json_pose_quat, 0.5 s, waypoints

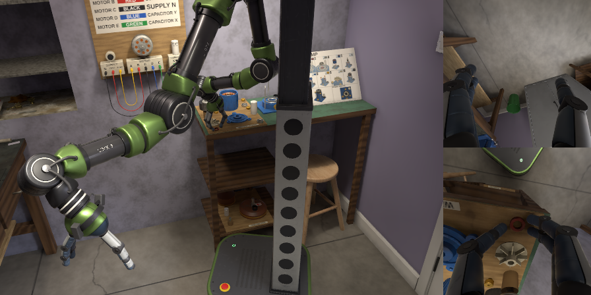R 254 -341 29, 0 0 -100, 76 65 1, 33, tips 0 -25 146, 12 24 147, -12 24 147. L 298 724 209, 0 0 -100, -100 0 0, 126, tips 0 75 145, 12 -74 147, -12 -74 147. Base. Camera -110 1235 806, 19 -85 -49, -98 -19 -5
{"right": {"position": [0.254, -0.341, 0.029], "rotation": [0.001, 0.421, 0.907, 0.003], "gripper": 0.033, "thumb": [0.000, -0.025, 0.146], "index": [0.012, 0.024, 0.147], "middle": [-0.012, 0.024, 0.147]}, "left": {"position": [0.298, 0.724, 0.209], "rotation": [0.001, 0.707, -0.707, 0.000], "gripper": 0.126, "thumb": [0.000, 0.075, 0.145], "index": [0.012, -0.074, 0.147], "middle": [-0.012, -0.074, 0.147]}, "base": [0.000, 0.000, 0.000]}

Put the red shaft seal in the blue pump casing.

{"right": {"position": [0.254, -0.341, 0.026], "index": [0.012, 0.025, 0.147], "middle": [-0.012, 0.025, 0.147]}}
